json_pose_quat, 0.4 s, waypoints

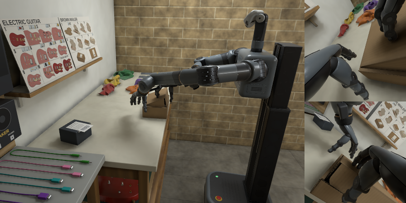R 584 87 965, 34 6 -94, 93 13 34, 73, tips 16 -16 120, 26 73 124, 6 74 125, -15 70 120. L 703 160 917, 1 -10 -100, -68 73 -8, 96, tips 17 13 122, 29 -102 125, 6 -107 124, -18 -107 121. Base. Camera 364 1425 1465, 19 -91 -37, -98 -21 2
{"right": {"position": [0.584, 0.087, 0.965], "rotation": [0.111, 0.644, 0.745, 0.134], "gripper": 0.073, "thumb": [0.016, -0.016, 0.120], "index": [0.026, 0.073, 0.124], "middle": [0.006, 0.074, 0.125], "ring": [-0.015, 0.070, 0.120]}, "left": {"position": [0.703, 0.160, 0.917], "rotation": [0.013, 0.363, -0.931, 0.048], "gripper": 0.096, "thumb": [0.017, 0.013, 0.122], "index": [0.029, -0.102, 0.125], "middle": [0.006, -0.107, 0.124], "ring": [-0.018, -0.107, 0.121]}, "base": [0.000, 0.000, 0.000]}

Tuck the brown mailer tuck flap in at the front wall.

{"right": {"position": [0.569, 0.066, 0.992], "rotation": [0.020, 0.634, 0.773, 0.022], "gripper": 0.071, "thumb": [0.016, -0.015, 0.120], "index": [0.025, 0.072, 0.124], "ring": [-0.015, 0.069, 0.120]}, "left": {"position": [0.700, 0.173, 0.934], "rotation": [0.001, 0.393, -0.917, 0.068], "index": [0.029, -0.106, 0.123], "middle": [0.006, -0.106, 0.124]}}
